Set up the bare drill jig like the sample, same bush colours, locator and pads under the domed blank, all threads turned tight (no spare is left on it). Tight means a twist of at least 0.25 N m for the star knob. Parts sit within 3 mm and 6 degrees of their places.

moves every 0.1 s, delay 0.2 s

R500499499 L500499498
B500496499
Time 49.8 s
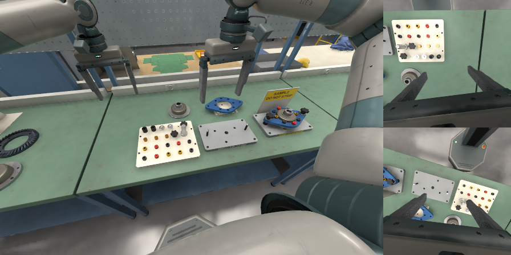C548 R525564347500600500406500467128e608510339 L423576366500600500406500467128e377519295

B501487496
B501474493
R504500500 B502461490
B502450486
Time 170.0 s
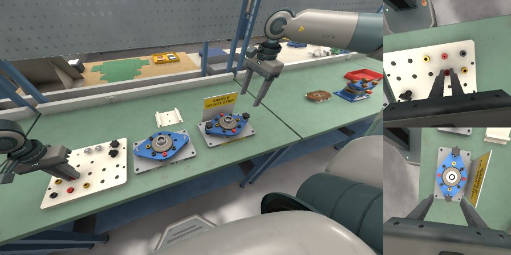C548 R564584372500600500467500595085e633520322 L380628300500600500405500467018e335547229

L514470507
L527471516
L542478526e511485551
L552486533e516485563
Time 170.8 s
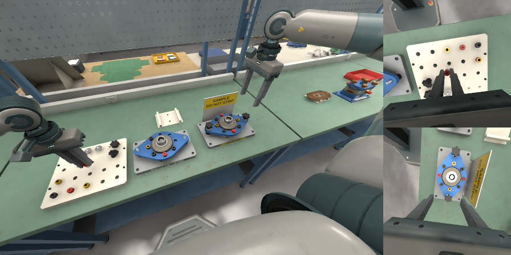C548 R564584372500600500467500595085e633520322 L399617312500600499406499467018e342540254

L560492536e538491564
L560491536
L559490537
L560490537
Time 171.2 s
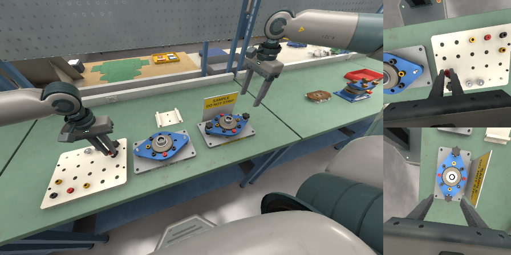C548 R564584372500600500467500595085e633520322 L417615323500600499406499467018e351538271

L559491536
L559491536
L559492536e554495545
L557494535
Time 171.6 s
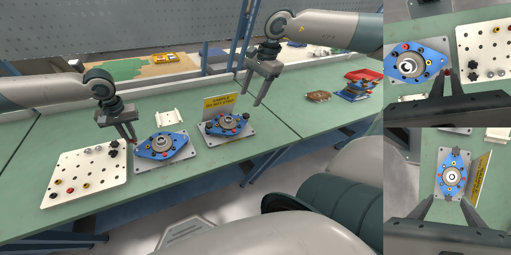C548 R564584372500600500467500595085e633520321 L439612337500600499405499467018e370535294

L547502528
L533509519
L517511510
hold
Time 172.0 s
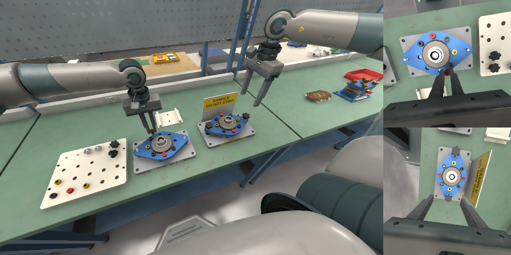C548 R564584371500600500467500595085e632520321 L457611348500600499405499467018e385535305

hold
hold
hold
L499502498
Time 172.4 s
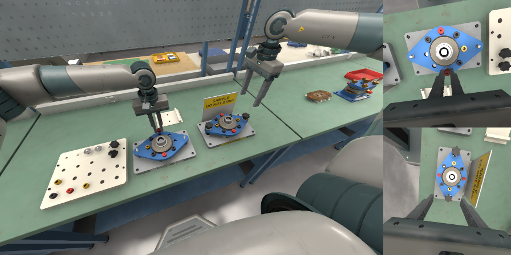C548 R564584371500600500467500595085e633520321 L460613350500600500405500467018e387536306

L499507497
L499512497
L499515497
L499513498
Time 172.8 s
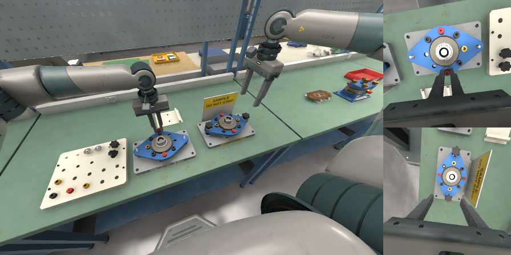C548 R564584371500600500467500595085e633520321 L460614350500600500405500467018e387537306

L500509499
hold
hold
hold
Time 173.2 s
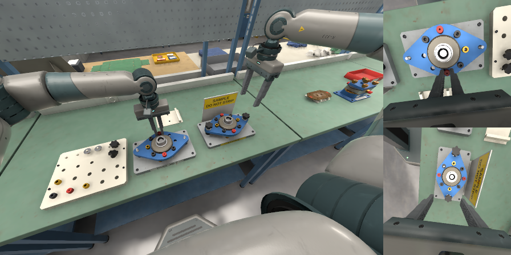C548 R564584371500600500467500595085e633520321 L460619350500600500406500467018e387540307

L499501498500500500511
hold
L499498498
L499486498
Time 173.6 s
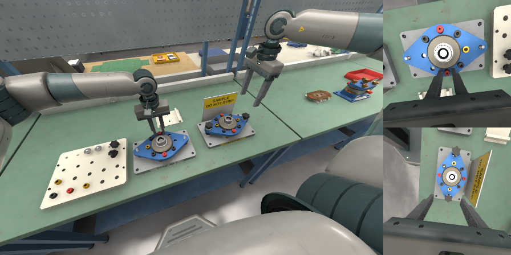C548 R564584371500600500467500595085e633520321 L460619350500600500405500467029e387540307

L496475496501501500504
L485473488501504500500e486482489
L471478478500507500500
L457490467500511500500
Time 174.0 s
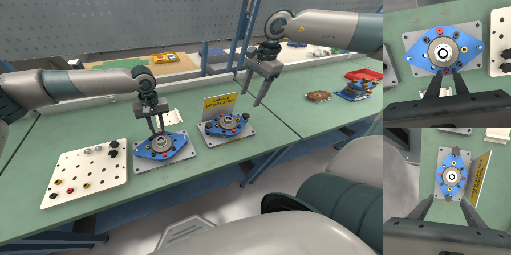C548 R564584371500600500467500595085e633520321 L458614349500600500405500469033e385537305

L447499460500513500500
L443506456500514500500
L442508455499514500500
L442508455499514500500e451506449
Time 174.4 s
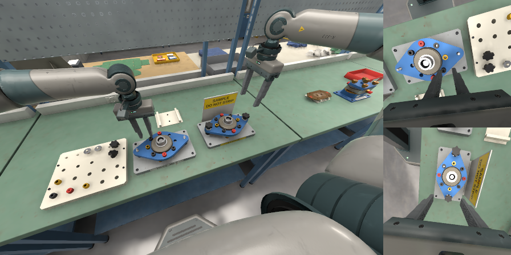C548 R564584371500600500467500595085e633520321 L443612337500600501402500482033e370536294

L442507455499515500500
L442506455500515500500
L442506454500515500500
L441506454500515501500
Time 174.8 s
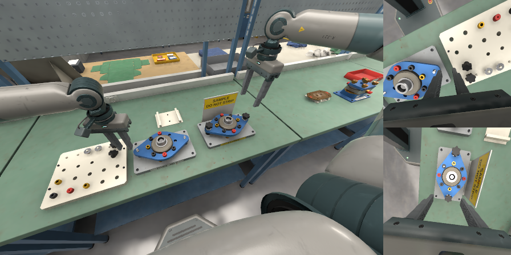C548 R564584372499600500467500595085e633520321 L426615324500600501400500496033e357538280

L441505455499515501500e466508432
L442505455499514501500e471507430
L442504455499514501500e474506425
L442505455500514500500e480508423
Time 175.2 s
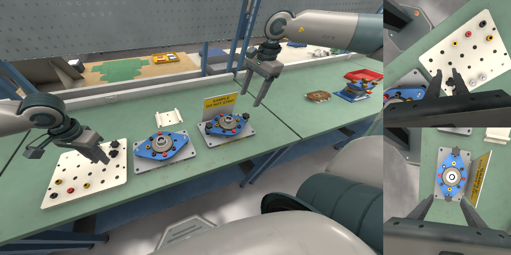C548 R564584372500600500467500595085e633520322 L407617310500600501401500514033e343541257

L442504455500515500500
L442505455500515500500
L444505457500514501500
L454510464499512501500
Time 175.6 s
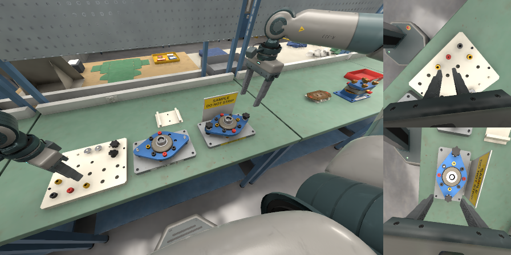C548 R564584372500600500467500595085e633520322 L388618295501600501405501530033e336543231

L466513473499509501500
L481511485
L491506493
hold
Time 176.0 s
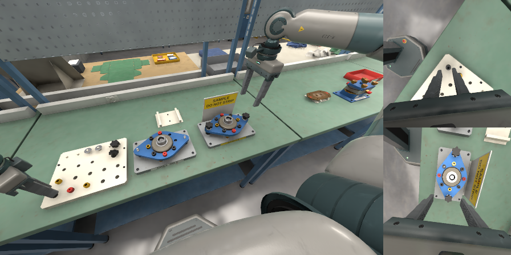C548 R564584372500600500467500595085e633520322 L372622283501600500410500543033e335548207

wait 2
L501499499
hold
L501499500
L502499500
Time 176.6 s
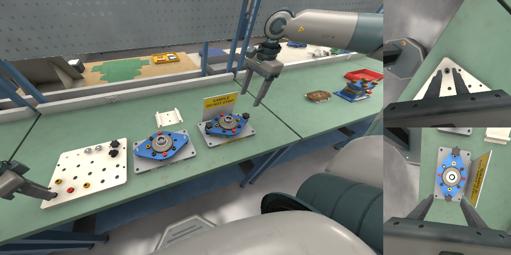C548 R564584372500600500467500595085e633520322 L371623283500600500410500543033e335548206

hold
hold
hold
hold
L500504499
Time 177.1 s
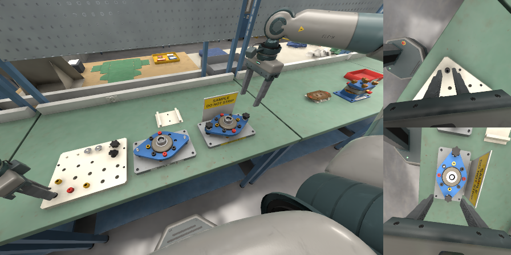C548 R564584372500600500467500595085e633520322 L372623283500600500410500543033e335548207

L500509499
L500513499
L500513500
L500510500
L500507499
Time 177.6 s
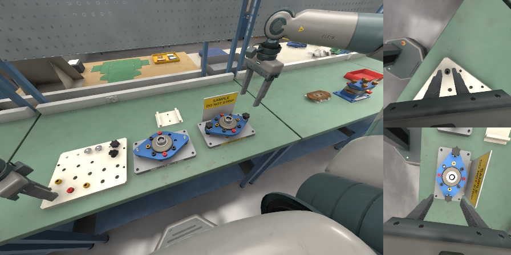C548 R564584372500600500467500595085e633520322 L372626283500600500410500543033e335549207

hold
hold
hold
L501499500501500500468
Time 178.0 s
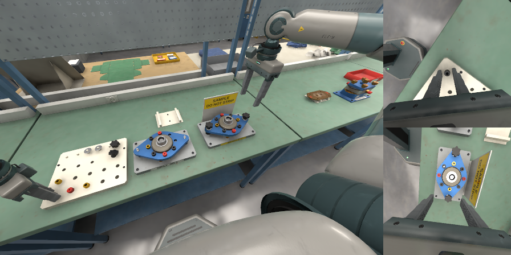C548 R564584372500600500467500595085e633520322 L372628283500600500410500543033e335549207

hold
hold
L500499499500500500500
L500498499
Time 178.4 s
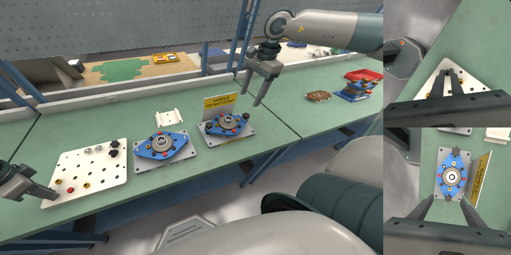C548 R564584372500600500467500595085e633520322 L372628283500600500410500543018e335549207

L500488499
L503478501
L513474508e500489517
L527477516
L541483526
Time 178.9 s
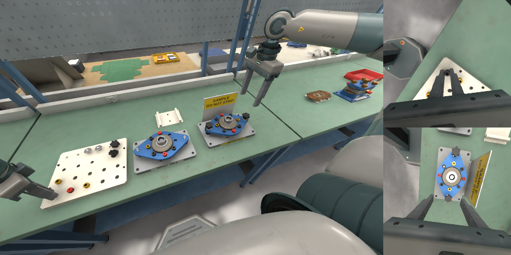C548 R564584372500600500467500595085e633520322 L372625283500600500410500543018e335549207

L550487532
L555488535
L557488536e512486575
L558487535e516485574
